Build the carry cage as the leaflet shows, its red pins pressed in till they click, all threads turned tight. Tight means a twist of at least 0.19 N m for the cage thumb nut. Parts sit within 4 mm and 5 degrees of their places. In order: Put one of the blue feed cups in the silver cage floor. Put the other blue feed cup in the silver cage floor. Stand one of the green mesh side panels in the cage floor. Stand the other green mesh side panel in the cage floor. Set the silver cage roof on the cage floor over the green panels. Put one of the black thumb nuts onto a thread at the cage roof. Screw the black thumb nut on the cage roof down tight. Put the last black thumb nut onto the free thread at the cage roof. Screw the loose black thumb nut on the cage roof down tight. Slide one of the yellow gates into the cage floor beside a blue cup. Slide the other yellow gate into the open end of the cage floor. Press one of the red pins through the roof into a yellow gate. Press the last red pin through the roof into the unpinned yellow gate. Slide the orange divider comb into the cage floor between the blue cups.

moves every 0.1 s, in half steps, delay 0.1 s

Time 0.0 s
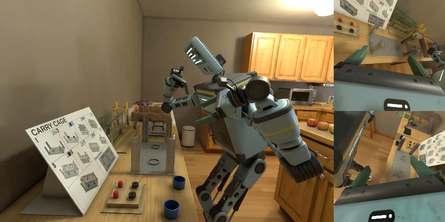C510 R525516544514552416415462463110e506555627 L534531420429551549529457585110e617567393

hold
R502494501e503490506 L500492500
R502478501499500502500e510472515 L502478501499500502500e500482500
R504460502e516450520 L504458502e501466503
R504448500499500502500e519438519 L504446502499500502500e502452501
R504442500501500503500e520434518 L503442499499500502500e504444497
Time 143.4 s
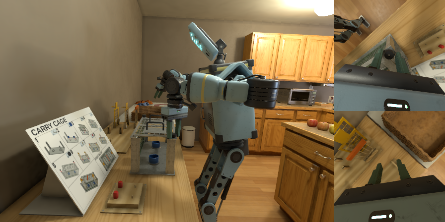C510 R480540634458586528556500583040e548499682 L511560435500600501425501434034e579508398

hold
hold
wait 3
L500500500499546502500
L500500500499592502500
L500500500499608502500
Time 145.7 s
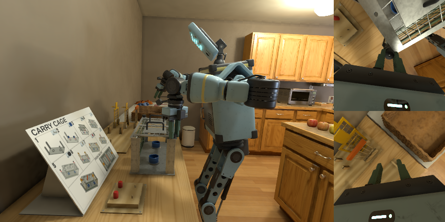C510 R480540634458586528556500583040e548499682 L511560435500600500579500561022e579508398

L497498501502610501500
L497498501502612501500
L497498501502612501500
L497498501502610501500
L497498501502610501500
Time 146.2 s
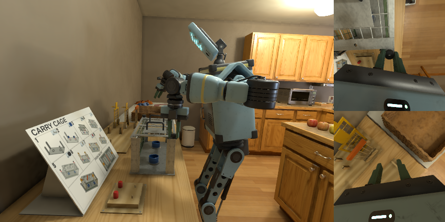C510 R480540634458586528556500583040e548499682 L511560435500600500593500464022e579508398

L497498501502610501500
L499498502504610502500
L499498502504612502500
L499498502502612501500
L499498502502604501500
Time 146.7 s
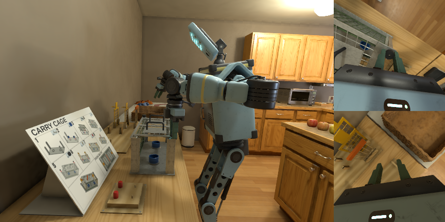C510 R480540634458586528556500583040e548499682 L511560435500600501518501402022e579508398

L499498502502564501500
L500498500502524501500
hold
hold
L498498499502500501513
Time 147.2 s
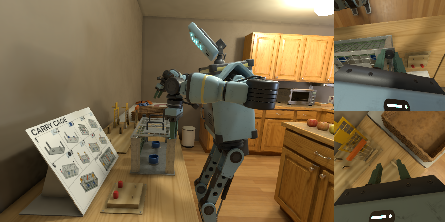C510 R480540634458586528556500583040e548499682 L511561435500600501469501405022e579508398

hold
hold
hold
L502502501500492500500
L502500501500456500500
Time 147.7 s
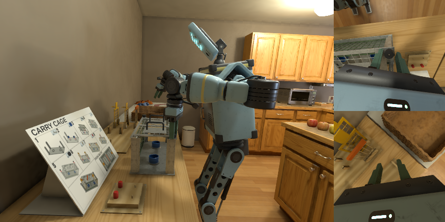C510 R480540634458586528556500583040e548499682 L511560435499600501469501405035e579508398

L500500500500418500500
L498500499501400498500
L500500500501396498500
L500500500501396498500
L501500498498394499500
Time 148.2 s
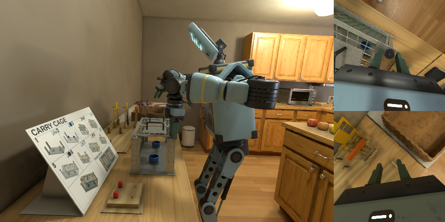C510 R480540634458586528556500583040e548499682 L511560435499600501537502407035e579508398

L501500498498394499500
L500500500500394500500
L500500500501394498500
L502500501501396498500
L502500501500396500500
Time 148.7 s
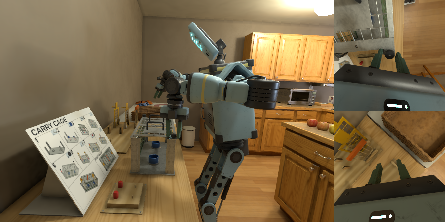C510 R480540634458586528556500583040e548499682 L511560435500600501598501479035e579508398

L500500500500396500500
L500500500500394500500
L502500501501394498500
L502500501501394498500
L500500500500394500500
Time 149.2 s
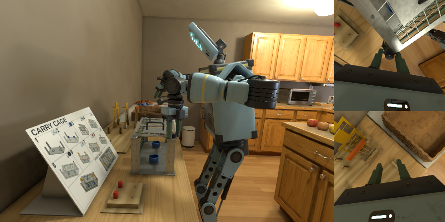C510 R480540634458586528556500583040e548499682 L511560435499600501572500569035e579508398

L500500500498396499500
L500500500500394500500
L499500502500394500500
L500498500501396498500
L499500502501396498500
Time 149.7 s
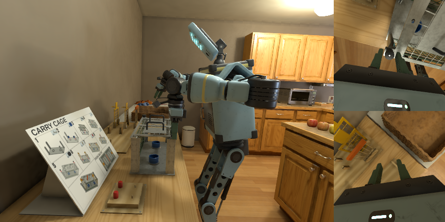C510 R480540634458586528556500583040e548499682 L511560435499600501483499599035e579508398

L500500500501396498500
L500500500500394500500
L500500500498394499500
L499500502499394497500
L499500502501394498500
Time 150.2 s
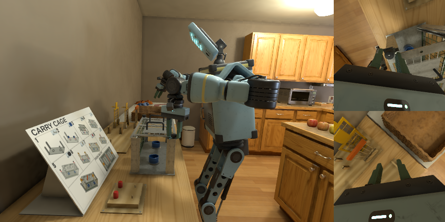C510 R480540634458586528556500583040e548499682 L511560435499600501409499542035e579508398

L498500499500396500500
L500500500500402500500
L500500500501438498500
hold
L500500500500496500500
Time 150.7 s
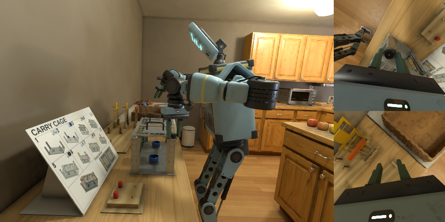C510 R480540634458586528556500583040e548499682 L511560435499600501409500460035e579509398

L500500500500500500465
hold
hold
hold
hold
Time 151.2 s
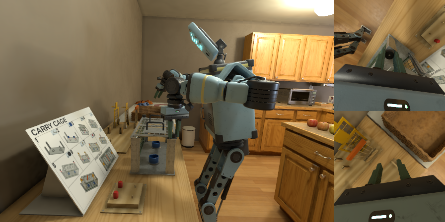C510 R480540634458586528556500583040e548499682 L511560435500600501409500458022e579509398

hold
L500500500499546502500
L500500500499590502500
L500500500501608503500
L500500500501610503500
L500500500501610503500
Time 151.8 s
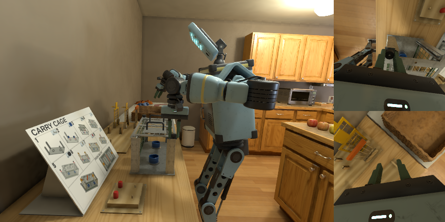C510 R480540634458586528556500583040e548499682 L511560435500600501402500519022e579509398

L500500500501612503500
L498500499501612503500
L498500499501610503500
L498500499501610503500
L498500499501610503500
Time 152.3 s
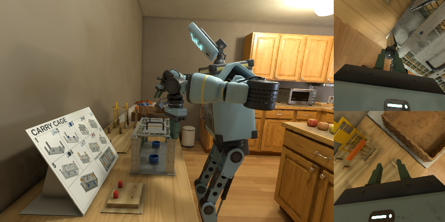C510 R480540634458586528556500583040e548499682 L511560435500600500466500594022e579509398

L498500499501612503500
L498500499501612503500
L498500499502610501500
L498500499502612501500
L498500499502614501500
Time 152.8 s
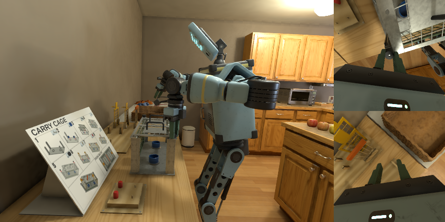C510 R480540634458586528556500583040e548499682 L511560435500600501561500579022e579509398

L498500499502614501500
L498500499499614502500
L498500499499614502500
L498500499499614502500
L498500499500614500500
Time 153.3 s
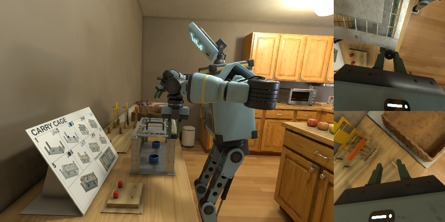C510 R480540634458586528556500583040e548499682 L511560435499600501599501489023e579509398

L497500501500612500500
L499500502502614501500
L499500502501616503500
L499500502499606502500
L499500502500568500500
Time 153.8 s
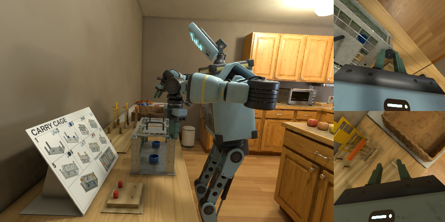C510 R480540634458586528556500583040e548499682 L511560435499600501543501410024e579509398

L500500500500528500500
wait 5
L502502501
hold
hold
L502502501500530500500
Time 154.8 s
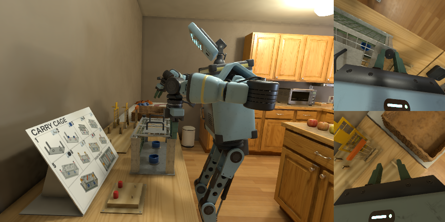C510 R480540634458586528556500583040e548499682 L511560435499600501524501403024e579509398

L502502501500554500500
L500502500500542500500
hold
hold
L498502499502500501500
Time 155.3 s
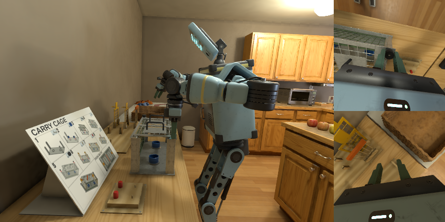C510 R480540634458586528556500583040e548499682 L511560435500600501498501400023e579509398

hold
hold
L499500502500528500500
L499500502500552500500
L499500502502540501500
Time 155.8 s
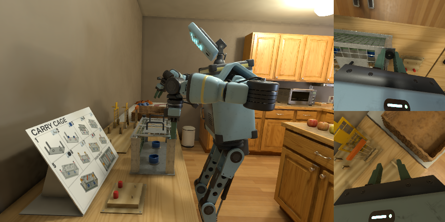C510 R480540634458586528556500583040e548499682 L511560435500600501484500401023e579509398

L500500500502518501500
hold
hold
L500500500500504500517
hold
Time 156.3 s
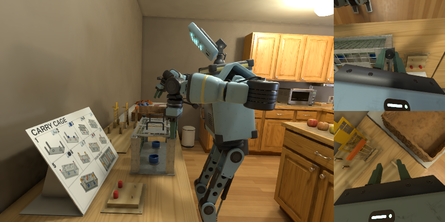C510 R480540634458586528556500583040e548499682 L511560435499600501473501404024e579509398

hold
hold
L500498500
L500488500
L500474500
L500468500
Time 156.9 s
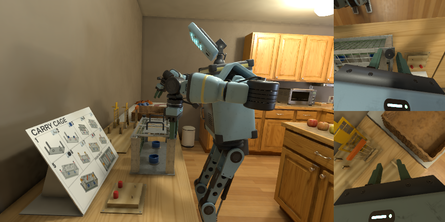C510 R480540634458586528556500583040e548499682 L511559435500600501472501404040e579509398

L500470500
L500482500
hold
hold
hold
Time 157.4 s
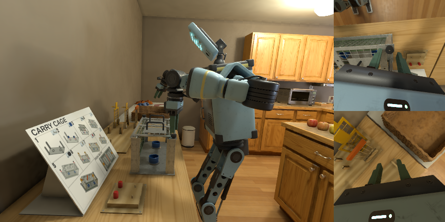C510 R480540634458586528556500583040e548499682 L511554435499600501472501404040e578509399

B500498503
B501494511
B502488523
B503482535
B504476545
B505471553
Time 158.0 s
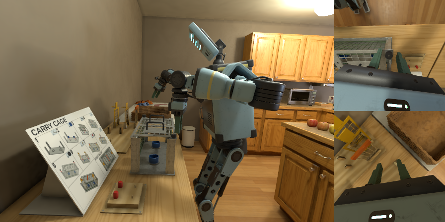C510 R474540631456586526551500586040e539499684 L517554434499600501478501402040e587509403

B505468560
B506466564
B507465566
B507465566
B506467563
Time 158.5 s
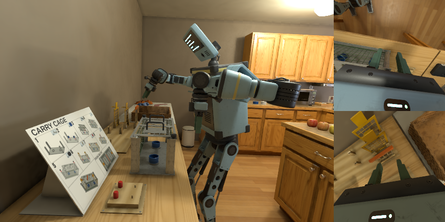C510 R454540620452586515531500595040e505499686 L539554438499600501500501400040e614509422

B505470557
L501500498 B504474550
B504479541
B503484531
B501490519
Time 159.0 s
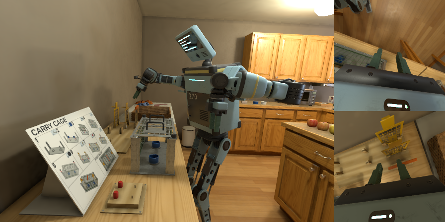C510 R437540606450586505511500599040e475499681 L558553446499600501520501402040e635509445

hold
hold
hold
hold
hold
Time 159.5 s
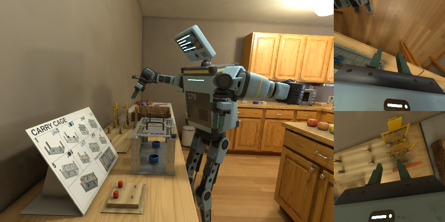C510 R435540603449586504508500600040e470499679 L561554447499600501524501403040e637509449

hold
hold
hold
hold
hold
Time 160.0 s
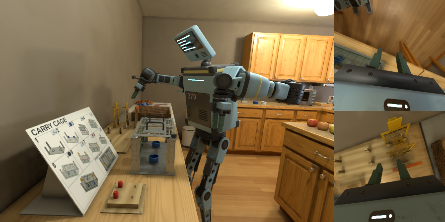C510 R435540604449586504508500600040e470499679 L561554447499600501524501403040e637509449

R496502503498504499494 L500500500500458500500
R491502504499512497500 L500500500500416500500
R482504508498520495500 L500500500501398498500
R475504509497528494500 L500500500501396498500
R471506511495532493500 L500500500501398498500
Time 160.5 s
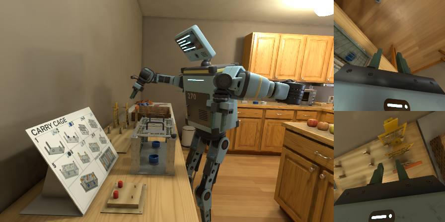C510 R433540605452587507516501599034e469499678 L561553447499600501567501426040e637509449

R472506514497534494500 L500500500500398500500
R472506514497536494500 L500500500500396500500
R471506511498536495500 L500500500500396500500
R470506513498536495500 L500500500501396498500
R471506511498534495500 L500500500503398499500
